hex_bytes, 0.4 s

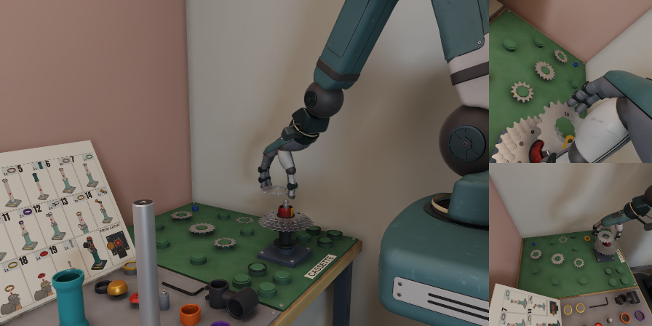R 75 242 879, -1 100 2, -58 -2 81, 75, tips 15 2 125, 21 92 126, 4 92 125. Base. Camera 405, 0 20 98, 100 1 0

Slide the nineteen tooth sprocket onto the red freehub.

7AD74E9447FE80A8345DA800800800800800800800800800800800800
